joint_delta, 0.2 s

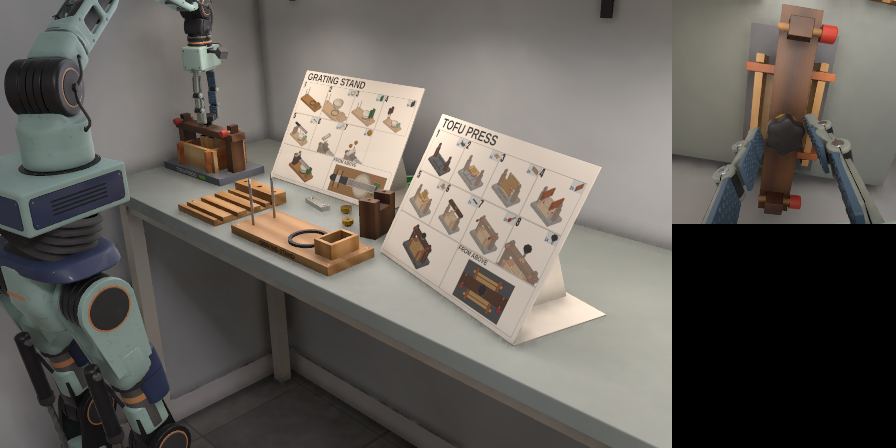R joints -27 55 -13 57 12 68 92, 640 229 165, 0 0 -100, -97 -23 0, 52. Torso joints 452. Base. Camera -738 -1237 612, 74 56 -37, 59 -81 -5

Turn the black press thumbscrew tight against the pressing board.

R526496556499450497246500
